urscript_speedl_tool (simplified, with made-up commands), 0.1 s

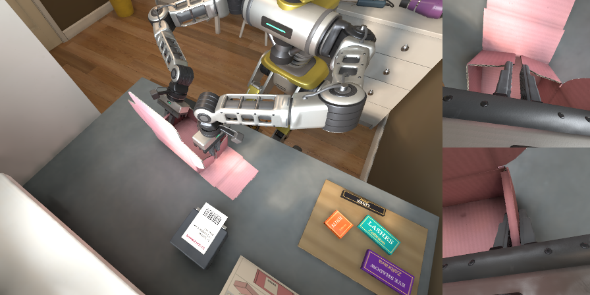R -244 672 483, -43 80 -42, -75 -5 66, 11. L -53 621 347, 0 100 -1, -67 -1 -75, 14. Base. Camera 1459, -4 87 49, 100 5 0

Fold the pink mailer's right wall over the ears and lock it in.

right: speedl(in_tool([0.002, -0.001, -0.003, 0.07, 0.00, 0.06]), a=5)
right: rq_move(255)
left: speedl(in_tool([0.151, -0.018, -0.040, 0.06, 0.05, 1.39]), a=5)
left: rq_move(255)
set_base([0.000, 0.000, 0.00])
